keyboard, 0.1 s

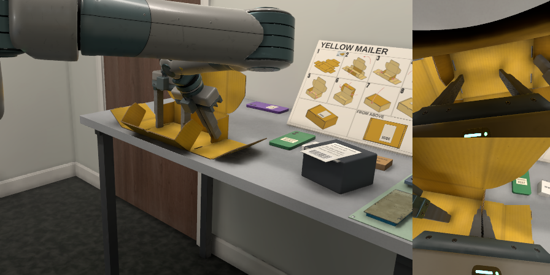R 32 369 1168, 37 83 41, 74 0 -67, 2. L -95 385 1259, 0 100 0, 70 0 -71, 106. Base. Camera 403, 1 31 95, 100 -2 0

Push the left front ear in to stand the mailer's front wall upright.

R> x1 L> a4 r23 s2 q2
